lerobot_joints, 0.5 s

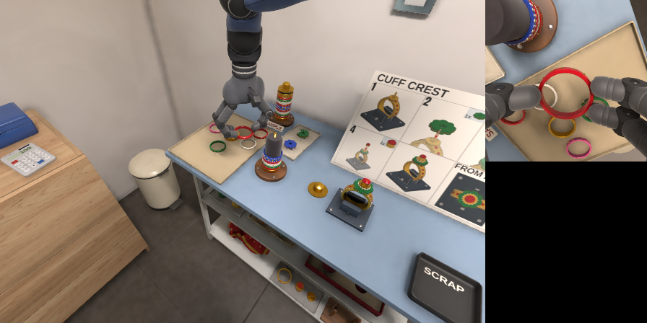R joints 122 4 -109 103 -66 27 64, 650 170 123, 0 1 -100, -58 82 1, 47, tips 0 -36 160, 15 32 160, -15 34 161. Torso joints 514. Camera 134 21 532, 68 20 -71, 28 -96 0
{"j1.pos": 121.7, "j2.pos": 4.5, "j3.pos": -108.8, "j4.pos": 103.2, "j5.pos": -66.4, "j6.pos": 26.6, "j7.pos": 63.9, "grip.pos": 31, "thumb_x.pos": 0.0, "thumb_y.pos": -36.4, "thumb_z.pos": 160.4, "index_x.pos": 15.2, "index_y.pos": 32.4, "index_z.pos": 159.5, "middle_x.pos": -15.2, "middle_y.pos": 33.9, "middle_z.pos": 160.7, "t1.pos": 514.1}

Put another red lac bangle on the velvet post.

{"j1.pos": 126.0, "j2.pos": 13.4, "j3.pos": -108.1, "j4.pos": 110.7, "j5.pos": -68.2, "j6.pos": 29.6, "j7.pos": 62.6, "grip.pos": 21, "thumb_x.pos": 0.0, "thumb_y.pos": -27.4, "thumb_z.pos": 157.5, "index_x.pos": 15.2, "index_y.pos": 25.3, "index_z.pos": 157.5, "middle_x.pos": -15.2, "middle_y.pos": 26.9, "middle_z.pos": 158.7, "t1.pos": 513.7}
